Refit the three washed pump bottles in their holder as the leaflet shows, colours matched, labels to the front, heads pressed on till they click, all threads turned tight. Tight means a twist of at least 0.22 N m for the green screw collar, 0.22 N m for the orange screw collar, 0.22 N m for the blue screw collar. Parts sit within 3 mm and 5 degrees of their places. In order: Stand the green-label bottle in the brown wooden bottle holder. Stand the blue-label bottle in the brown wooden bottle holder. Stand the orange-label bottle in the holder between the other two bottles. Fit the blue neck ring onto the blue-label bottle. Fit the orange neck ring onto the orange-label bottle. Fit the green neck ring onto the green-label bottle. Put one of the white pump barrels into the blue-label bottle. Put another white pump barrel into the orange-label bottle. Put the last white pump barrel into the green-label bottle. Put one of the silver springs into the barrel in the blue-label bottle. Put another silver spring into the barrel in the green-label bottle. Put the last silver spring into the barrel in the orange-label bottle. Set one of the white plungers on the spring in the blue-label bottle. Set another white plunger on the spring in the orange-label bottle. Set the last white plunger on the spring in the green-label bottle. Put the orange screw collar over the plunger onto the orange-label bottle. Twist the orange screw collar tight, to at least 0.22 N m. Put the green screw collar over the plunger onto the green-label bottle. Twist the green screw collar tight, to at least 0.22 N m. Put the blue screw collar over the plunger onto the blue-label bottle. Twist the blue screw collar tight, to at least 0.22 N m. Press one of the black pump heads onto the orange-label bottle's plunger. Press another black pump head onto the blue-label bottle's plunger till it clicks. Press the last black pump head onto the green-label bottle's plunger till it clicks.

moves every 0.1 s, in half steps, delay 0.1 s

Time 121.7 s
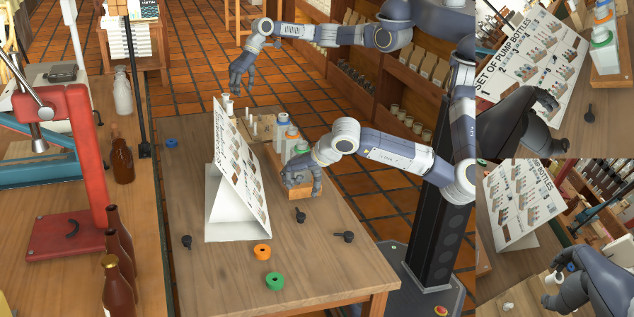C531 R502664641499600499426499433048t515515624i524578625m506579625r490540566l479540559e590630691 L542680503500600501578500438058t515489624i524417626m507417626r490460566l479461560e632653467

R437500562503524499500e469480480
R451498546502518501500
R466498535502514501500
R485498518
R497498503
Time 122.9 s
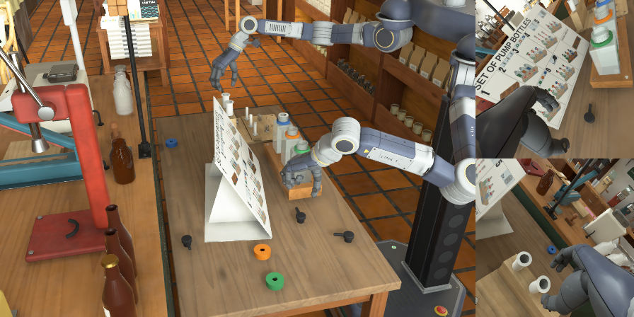C531 R487667656500600500415500448048t515515624i524578625m506579625r490540566l479539560e583627686 L542680503500600501578500438058t515489624i524417626m507417626r490460566l479461560e632652467

R502542501
R503538499
R502528501e501512496
R502514501e499504497
Re498498499
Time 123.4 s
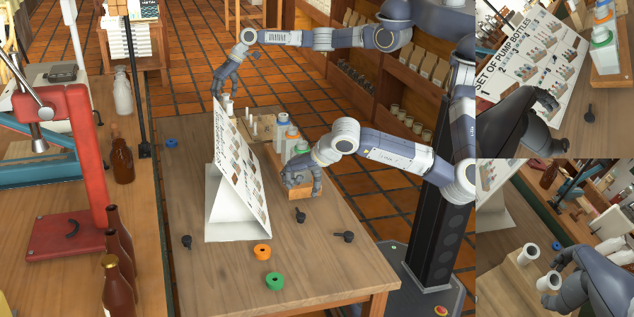C531 R487677656500600500415500448048t515515624i524578625m506579625r490540566l479539560e584632685 L542680503500600501578500438058t515489624i524417626m507417626r490460566l479461560e632652467

hold
hold
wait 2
Rt500508500i500492500m500491500
Rt500512500i500488500m500488500
Rt500512500i500488500m500488500
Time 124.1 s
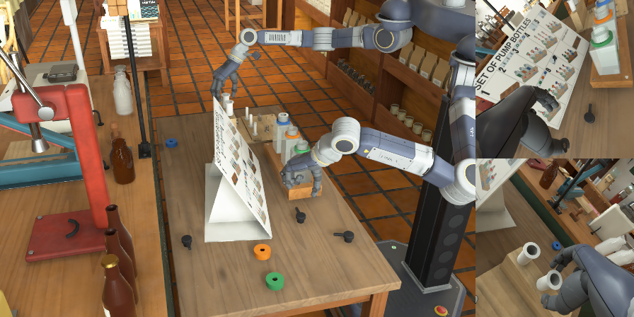C531 R487677656500600500415500448045t515516625i524577625m506577626r490540566l479539560e584632685 L542680503500600501578500438058t515489624i524417626m507417626r490460566l479461560e632653467

Rt500509500i500494500m500494500
Rt500504500i500496500m500496500
Rt500500499i500499500m500499500
Rt500504498i499497499m500497498r500500499l500500499
Rt501509498i499495499m500495498r500500497l500500497
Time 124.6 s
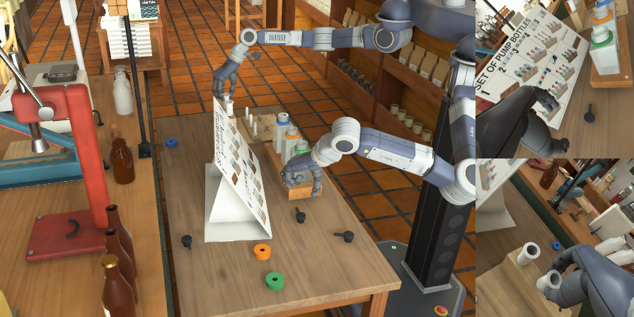C531 R487677656500600500415500448023t515528625i524565626m506565626r490540566l479539560e584632685 L542680503500600501578500438058t515489624i524417626m507417626r490460566l479461560e632653467

Rt501511497m500495498l501500497
Ri499495499r500500497
R504486499t500510497i499494498m500494498r500500497l501501497
R504462499r500500497
R502432501r500500497l500500498
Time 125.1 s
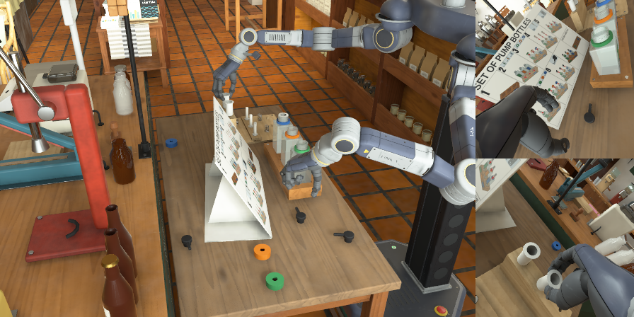C531 R487676656500600500415500448020t515529624i524564625m506564625r490540562l480539556e584632686 L542680503500600501578500438058t515489624i524417626m507417626r490460566l479461560e632653467

R503406499r500500497l500500498
R503390497e487442500
R503382497e482430496
R506388494500494500500t501511498r499501498l500501498e486436493
R515408482500486500500
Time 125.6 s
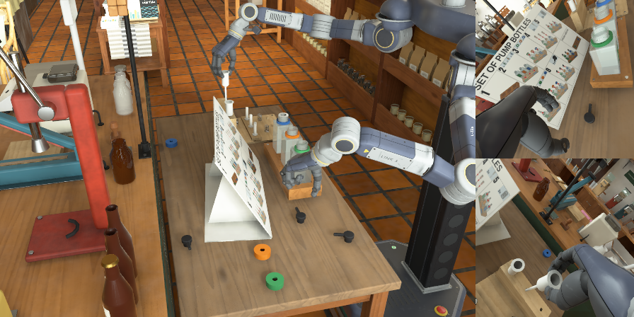C531 R487654656500600500415500448020t515529624i524563625m506564625r491540559l479540553e582618686 L542680503500600501578500438058t515489624i524417626m507417626r490460566l479461560e632652467

R529434461500482500500
R545460440500482500500r500501499l500501499
R562478422500480500500e511498510
R573486409498476499500e511500510
R578488401498476499500t502511497r500502499
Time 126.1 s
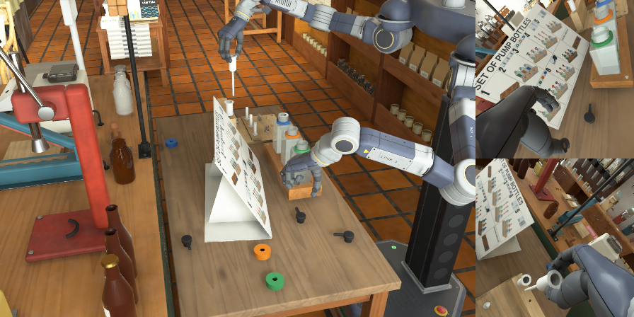C531 R496635643499600501424500435020t515529624i524563625m506564625r490541557l478541551e582612687 L541680503500600501578500438058t515489624i524417626m507417626r490460566l479461560e632653467

R577490398500476500500
R577492398501476498500e492502493
R578490396499476497500e484494486
R578488396498476499500e481490482
R578488401500476500500
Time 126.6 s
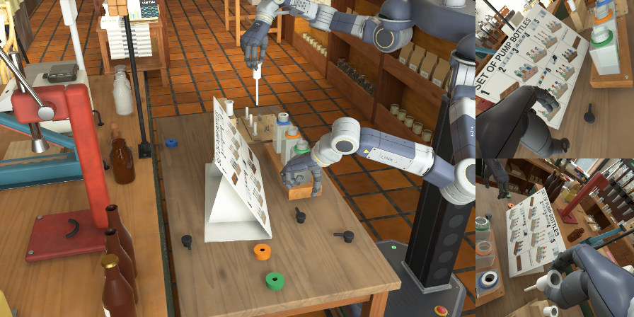C531 R518632615500600500441500419020t516529624i524564625m506564625r490543556l478541551e582612687 L542680502500600501578500438058t515489624i524417626m507417626r490460566l479461560e632653467

R578490403500478500500
R575490404498478499500e468486465
R567492414498480499500
R555494430500484500500
R539502450498486499500
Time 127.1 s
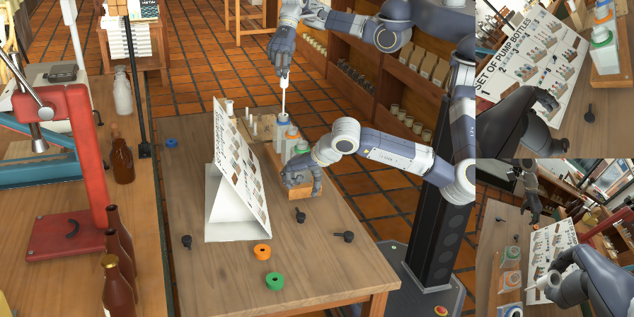C531 R538630588500600501460500408020t516529624i524564625m506564625r490543556l478541551e574608679 L542680502500600501578500438058t515489624i524417626m507417626r490460566l479461560e632653467

R523516472498488499500
R513520488
R505510498500498500500
R501502503500498500500
hold
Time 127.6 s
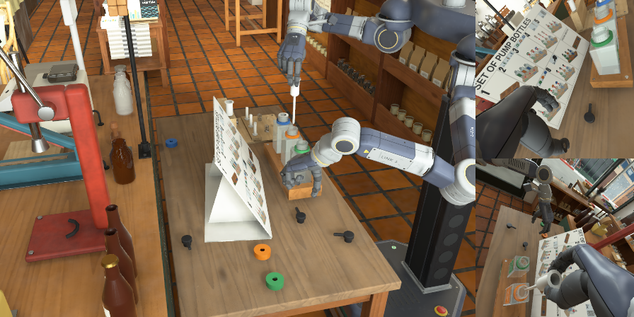C531 R544632580500600500468500405020t516529624i524564625m506564625r490543556l478541551e571610675 L542680502500600501578500438058t515489624i524417626m507417626r490460566l479461560e632653467

hold
R504510501
R504522501499500502500e505508508
R503534503t500510498
R503546503499500502500
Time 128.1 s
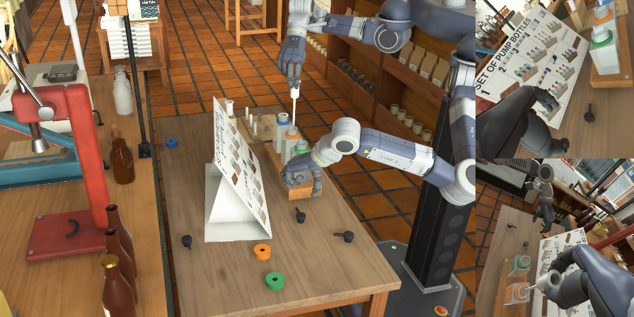C531 R544635581499600500468500405020t516529624i524564625m506564625r490543556l478541551e572611675 L542680502500600501578500438058t515489624i524417626m507417626r490460566l479461560e632653467

R502560501
R502570501
R502570501e509536505
R502564501
R504552501
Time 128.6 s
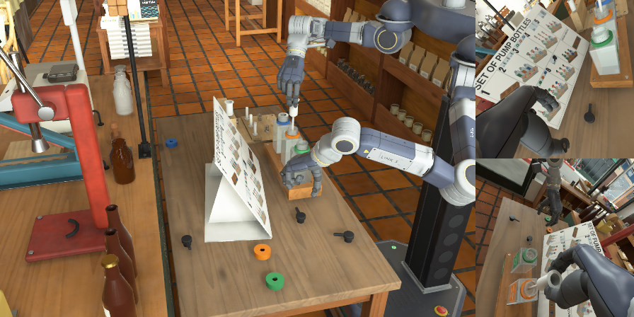C531 R543652581499600500468499405020t515529624i524564625m506564625r490543556l478541551e574621678 L542680502500600501578500438058t515489624i524417626m507417626r490460566l479461560e632653467

R504536501
R502518501
hold
hold
hold
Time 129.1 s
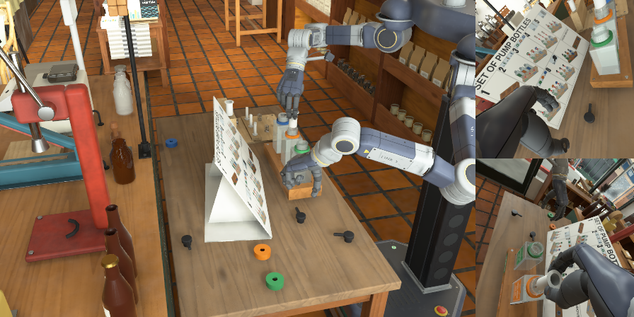C531 R544661581499600500468499405020t515529624i524564625m506564625r490543556l478541551e575626678 L542680502500600501578500438058t515489624i524417626m507417626r490460566l479461560e632652467

hold
R502500501
R502504501502500501500
R502504501
R502506501
R502508501
R502508501
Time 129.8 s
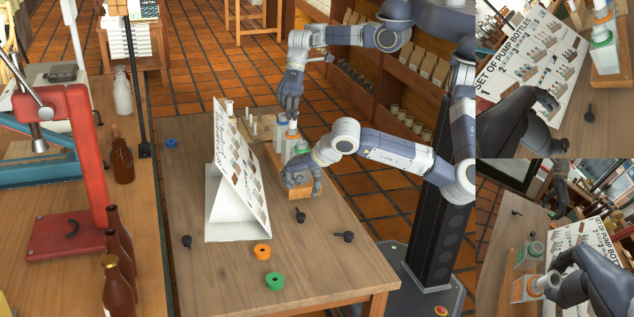C531 R544662581498600501468500405020t515529624i524564625m506564625r490543556l478541551e575626678 L542680502500600501578500438058t515489624i524417626m507417626r490460566l479461560e632652467

R502508501
R502510501
R502510501
R501508503
R503508503t501511497m499495499
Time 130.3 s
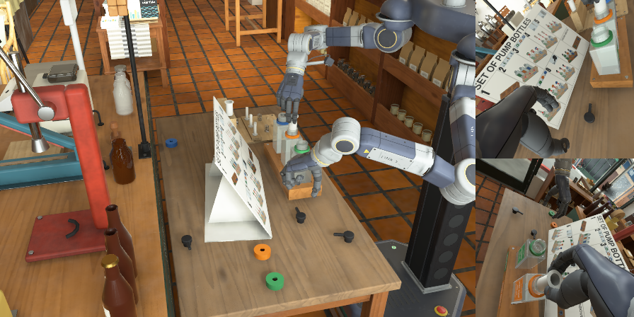C531 R544665580498600500468500405020t515529624i524564625m506564625r490543556l478541551e575628678 L542680502500600501578500438058t515489624i524417626m507417626r490460566l479461560e632652467

R504510501
R502510501e500502500
R502508501e499500497
R502508501e500502500
R502510501
